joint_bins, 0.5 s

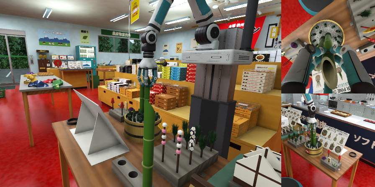R joints 15 27 128 0 25 -20, 452 -103 1051, 1 0 -100, 100 9 0, 28, tips 0 -21 146, 20 -7 147, 13 18 147, -14 18 147, -21 -7 146. Torso joints 887. Base. Camera 1012 577 1190, -59 -78 -22, -80 60 2

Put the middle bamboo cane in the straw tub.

128 129 127 128 128 128 71 128 120 128 136 125 127 133 134 127 124 134 127 121 125 128 128 128 128 128
